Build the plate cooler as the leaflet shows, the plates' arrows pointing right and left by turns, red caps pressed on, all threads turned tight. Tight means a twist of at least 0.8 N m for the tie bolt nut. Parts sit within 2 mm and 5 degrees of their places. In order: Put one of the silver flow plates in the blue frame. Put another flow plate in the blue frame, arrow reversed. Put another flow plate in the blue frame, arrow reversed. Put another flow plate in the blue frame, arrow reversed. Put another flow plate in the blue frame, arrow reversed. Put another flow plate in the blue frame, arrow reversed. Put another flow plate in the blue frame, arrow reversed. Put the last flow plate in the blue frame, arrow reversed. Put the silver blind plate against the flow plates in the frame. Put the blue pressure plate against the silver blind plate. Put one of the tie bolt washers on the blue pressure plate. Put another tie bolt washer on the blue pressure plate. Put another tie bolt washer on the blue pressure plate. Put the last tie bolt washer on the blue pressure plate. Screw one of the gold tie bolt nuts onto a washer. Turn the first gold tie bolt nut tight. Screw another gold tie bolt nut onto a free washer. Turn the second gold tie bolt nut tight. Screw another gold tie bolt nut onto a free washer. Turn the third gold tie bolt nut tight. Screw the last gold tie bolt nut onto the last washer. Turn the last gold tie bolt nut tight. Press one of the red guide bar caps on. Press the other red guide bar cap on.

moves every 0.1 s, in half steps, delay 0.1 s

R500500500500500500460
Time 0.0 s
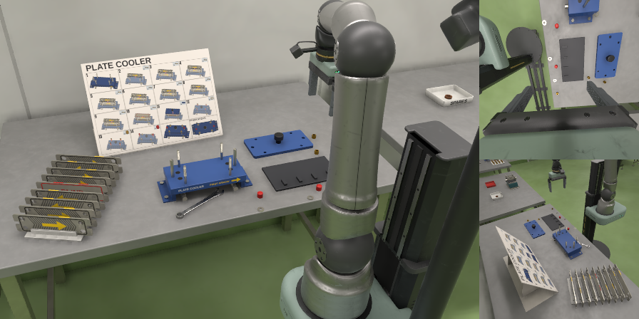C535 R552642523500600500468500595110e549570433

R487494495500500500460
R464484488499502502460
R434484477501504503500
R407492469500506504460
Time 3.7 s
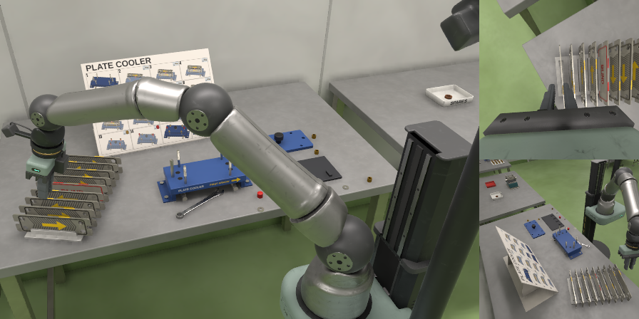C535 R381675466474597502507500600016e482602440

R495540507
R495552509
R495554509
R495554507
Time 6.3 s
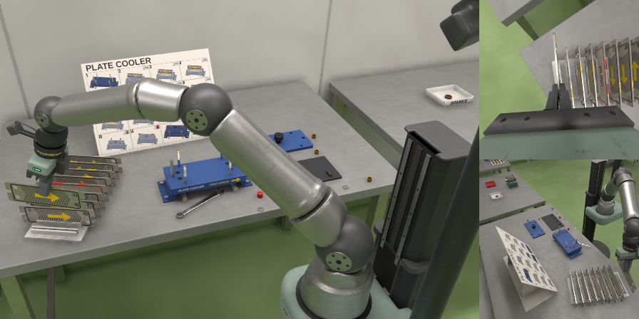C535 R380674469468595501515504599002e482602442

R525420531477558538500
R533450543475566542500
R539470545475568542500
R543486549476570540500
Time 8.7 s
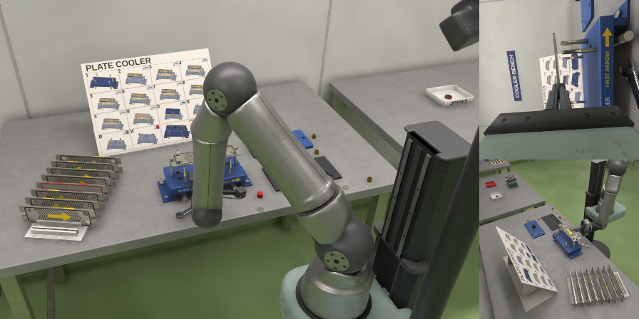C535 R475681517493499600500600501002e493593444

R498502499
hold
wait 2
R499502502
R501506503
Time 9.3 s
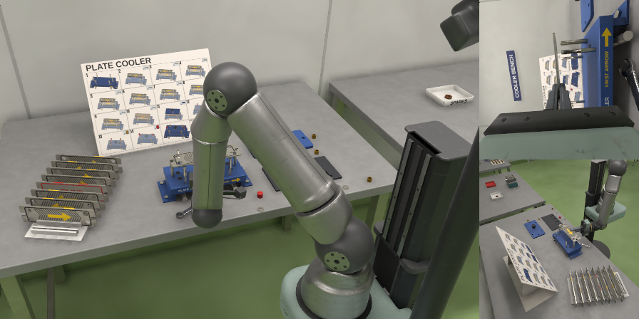C535 R475681517493500600500600500002e493593444

R502510501
R502510501
R500508500
hold
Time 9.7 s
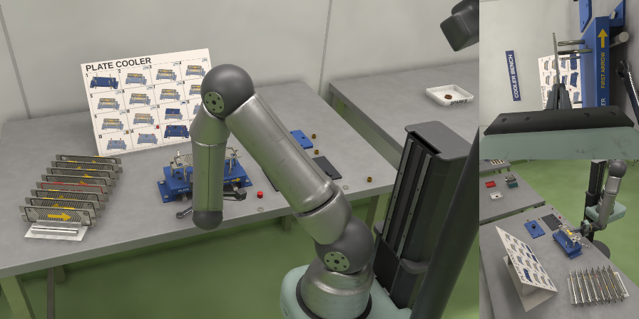C535 R475683517493500600500600500002e492595445

hold
R500502500498500499518
hold
hold
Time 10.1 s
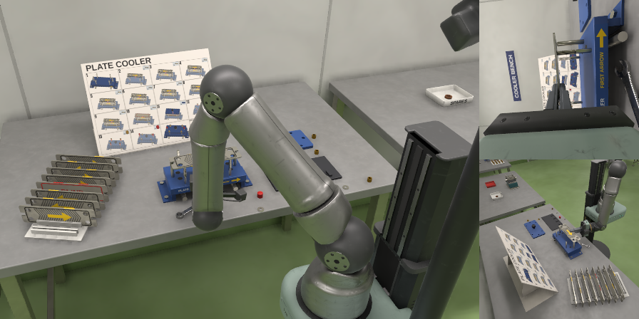C535 R475683517493500600500600500004e491595445

hold
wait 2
R502500473500500500540e500498496
R505496448500500500540
R504478446500500500540
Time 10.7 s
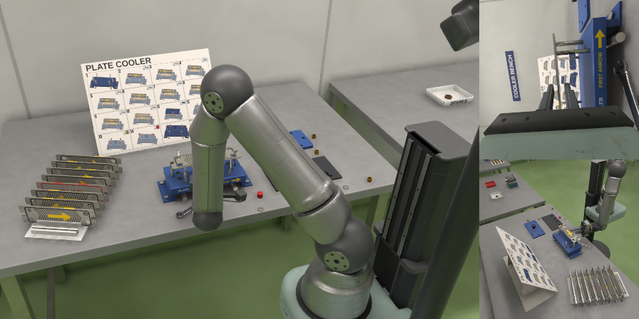C535 R476684515493500600500600500032e491595445

R502462460498498499500
R498460482481490499500
R496468500463482496500
R495480509453476495500
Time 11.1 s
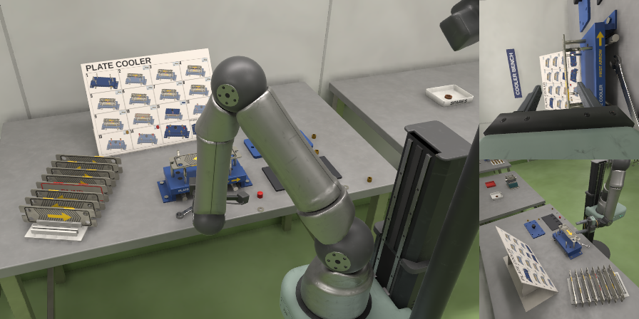C535 R476677506490506599500600494072e500585438

R491494507448472495500
R492500505446472496500
R493502506446472496500
R492502505443474497500
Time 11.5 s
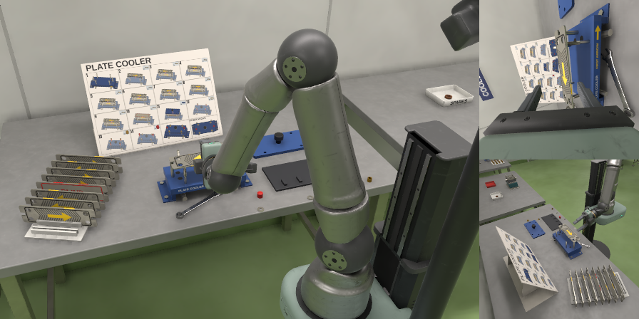C535 R474675508472543586508590458072e528572431

R494502504442476499500
R493500502442476501500
R494500504440480500500
R495498509439484498500e474508529
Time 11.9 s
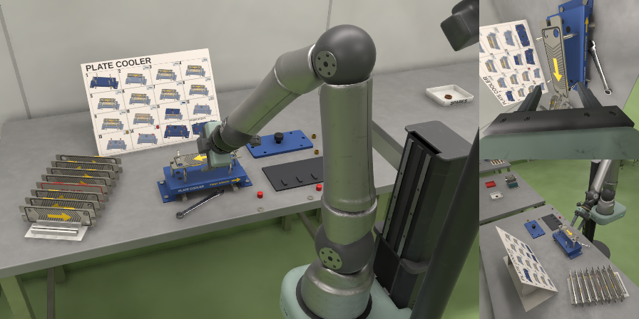C535 R473675509459573554520565427072e540569428

R496498511440486494500
R498498516444494485500
R505500526449502470500
R507504526468504456500
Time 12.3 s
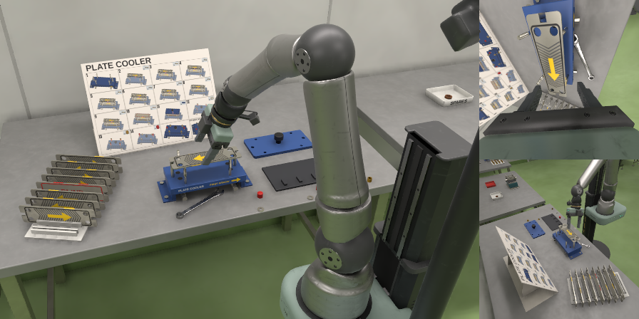C535 R472674513460591514529526408072e531572437

R509510527485502449500
R507514520497500458500
R505518515501498468500
R503510508502498484500
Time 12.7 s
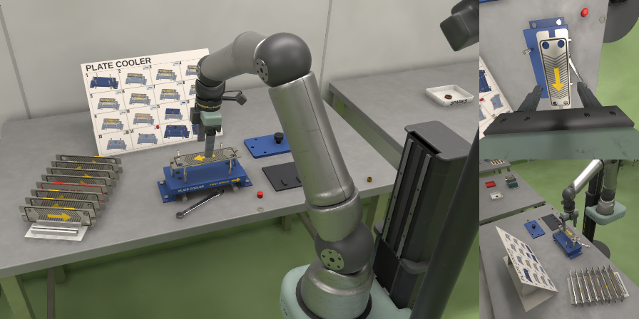C535 R474676518493600499531501405072e515580445

R499504502
hold
hold
hold
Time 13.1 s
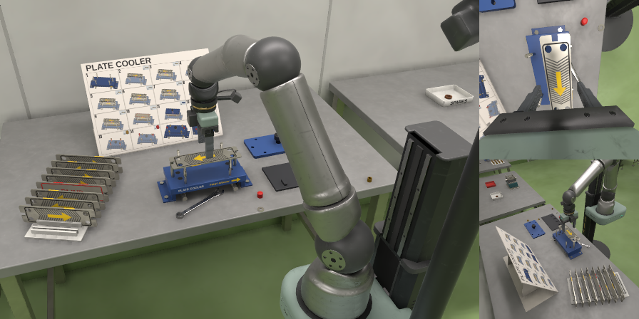C535 R474677519500600500532500405072e512581446

hold
R500518500
R499536497
R499534497
R500522500
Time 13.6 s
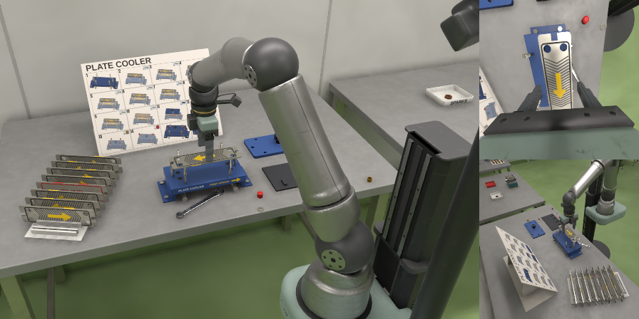C535 R474681519500600500532500405072e511582447

R500510500
hold
hold
R500500500
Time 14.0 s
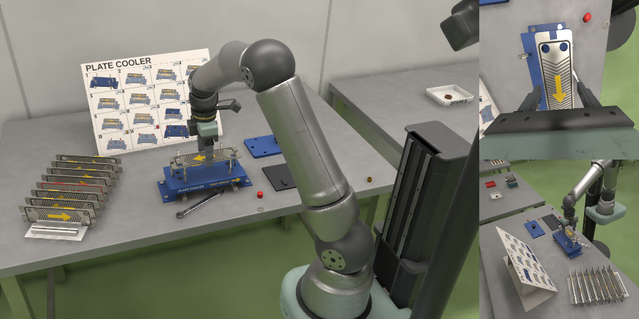C535 R474684519500600500532500405072e510583448

R500500500500500500460
R500500500500500500460
R500500500500500500460
R500500500500500500490
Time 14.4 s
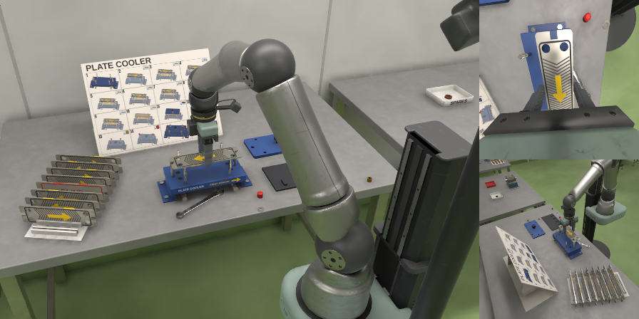C535 R474684519500600500532500405057e510583448

R500500500500500500490
R500500500500500500490
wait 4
R500488500500492500500
R499478502500482500500
R499478502500458500500
R499486504500430500500
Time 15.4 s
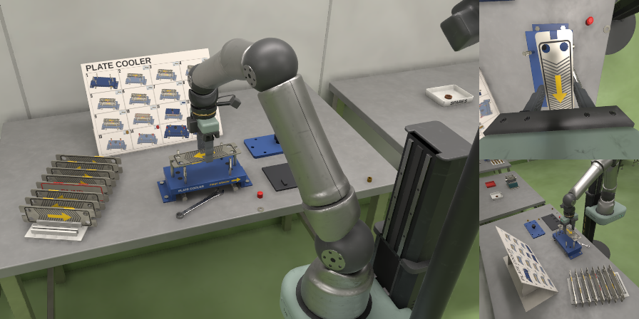C535 R474681519500600500542500409057e511582447

R500492506500412500500
R500494506500404500500
R498494506500400500500
R498496506500400500500
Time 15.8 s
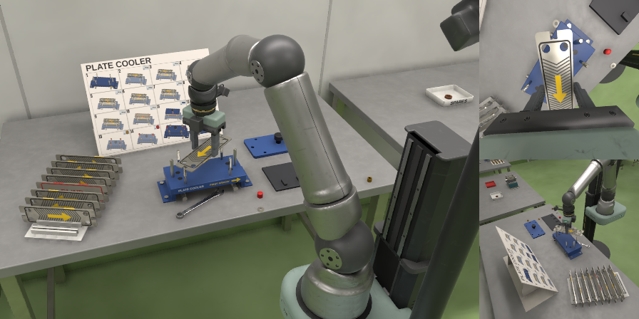C535 R474679520500600500590500457057e515582449

R498496506500400500500
R500496506500400500500
R498498506500398500500
R498500506500398500500e520502521
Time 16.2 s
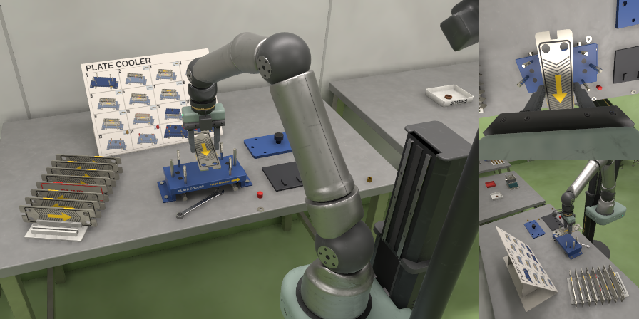C535 R474678522500600500595500532057e518582452

R498500506500400500500
R500500506500400500500
R498502506500398500500
R498502506500400500500
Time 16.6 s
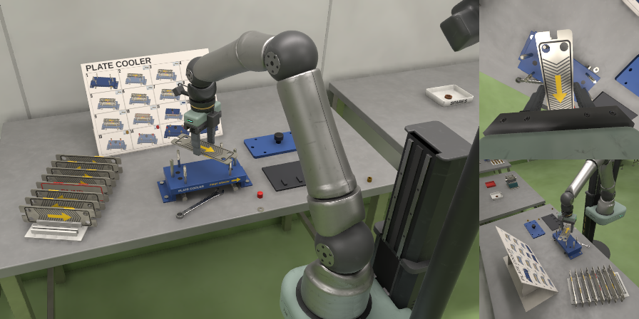C535 R473678523500600500545500589057e522582456

R500504506500406500500
R498508506500416500500
R499514504500440500500
R499518502500464500500
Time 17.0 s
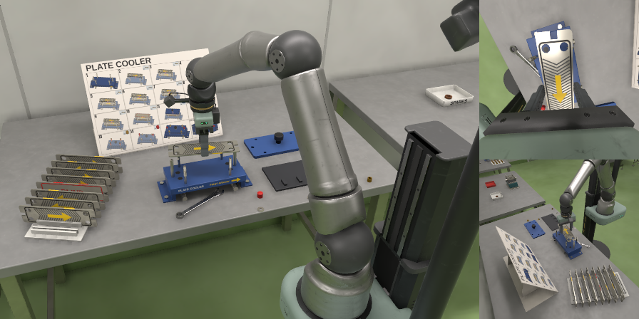C535 R473680524500600500479500598057e524583460

R500512500500484500500
R500504500500496500500
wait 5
R500502500
R500506500
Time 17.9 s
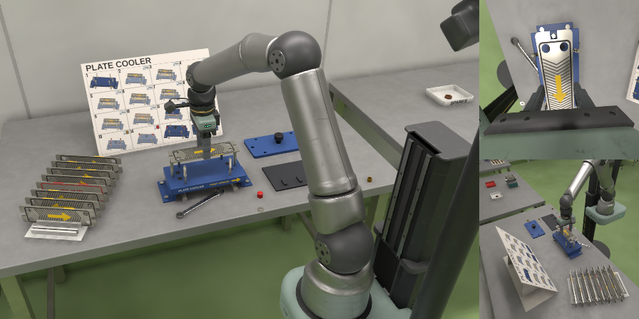C535 R473682524500600500468500595057e524584461

R500510500
R500510500
R500510500
R501510498
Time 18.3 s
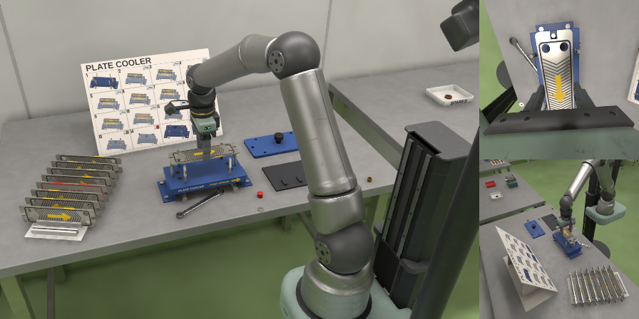C535 R473684524500600500468500595057e524584462

R500510500
R500510500
R500510500
R500510500
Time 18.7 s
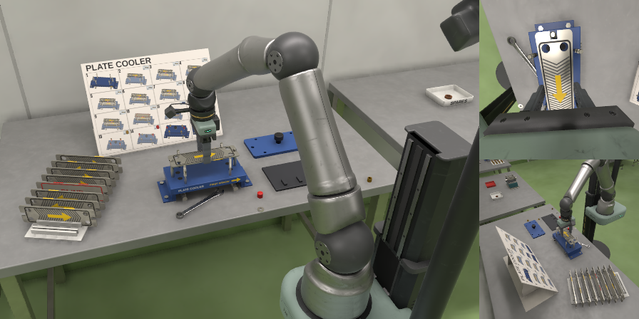C535 R473686524500600500468500595057e523585462

R500510500
R500510500
R500510500
R500510500
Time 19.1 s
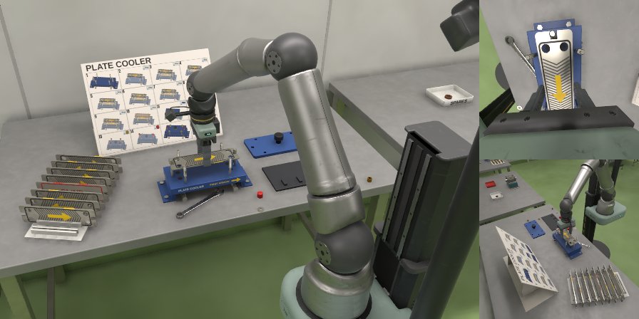C535 R473689524500600500468500595057e523585463

R500510500
R500510500
R500510500
R500510500
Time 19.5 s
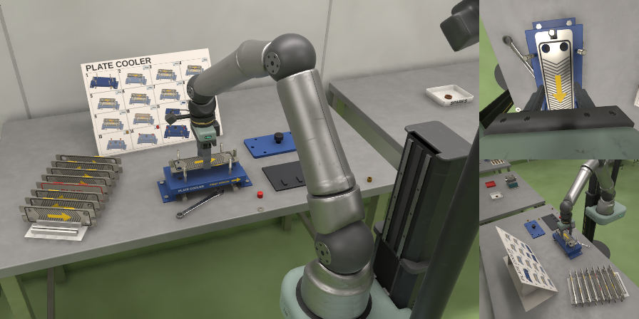C535 R473691524500600500468500595057e522586464

R498510499
R498510499
R500510500
R500510500
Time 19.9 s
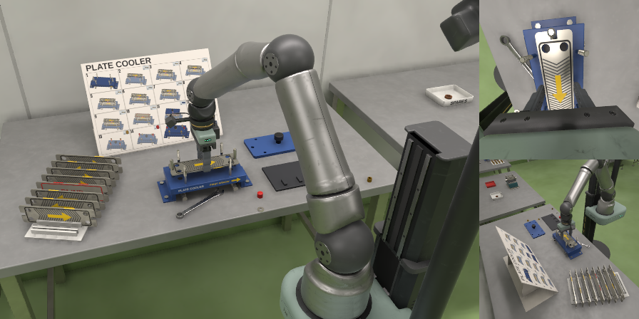C535 R473693524500600500468500595057e521587465

R500510500
R500510500
R500510500
R500510500
